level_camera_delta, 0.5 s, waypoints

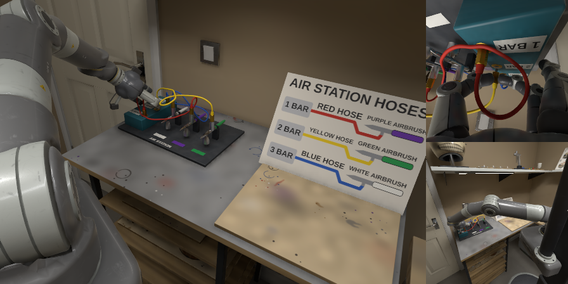R -200 515 1050, 59 70 41, -62 7 78, 7, tips 0 -18 159, 30 94 176, 0 12 161, -30 95 176. Camera 1498, 2 55 84, 100 -3 0

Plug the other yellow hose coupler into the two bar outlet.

R499510499500500499493t500510493i500498501m500486491r500498501
